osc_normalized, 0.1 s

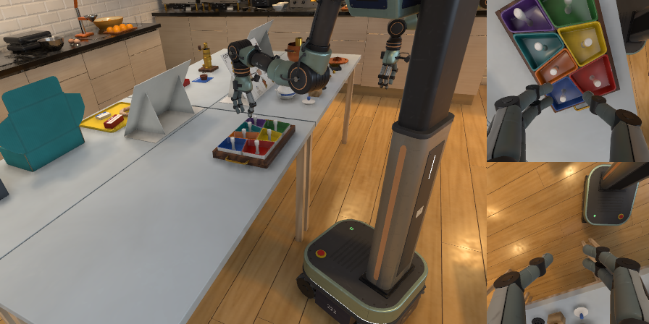R 208 -359 172, 0 0 -100, -7 100 0, 44, tips 0 -31 145, 12 30 147, -12 30 146. L 452 261 172, 0 0 -100, -100 4 0, 45, tips 0 31 146, 12 -30 146, -12 -30 147. Base. Camera -492 1007 686, 68 -51 -53, -64 -77 -7

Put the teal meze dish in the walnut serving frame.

done
